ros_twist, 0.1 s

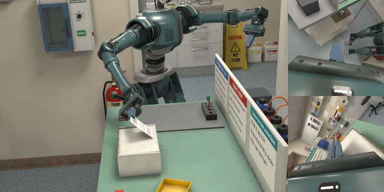R 498 -794 1063, 69 -73 0, -52 -49 -70, 0. L 481 209 1110, -4 -63 -77, -100 5 1, 0. Base. Camera 1504 -1817 1716, -63 69 -37, 75 65 -7

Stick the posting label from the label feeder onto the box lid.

right_twist: {linear: {x: -0.036, y: -0.033, z: -0.085}, angular: {x: -0.12, y: 0.15, z: 0.01}}
right_gripper: {position: 0.000}
left_twist: {linear: {x: 0.000, y: 0.000, z: 0.000}, angular: {x: 0.00, y: 0.00, z: 0.00}}
left_gripper: {position: 0.000}
cmd_vel: {linear: {x: 0.000, y: 0.000}, angular: {z: 0.00}}
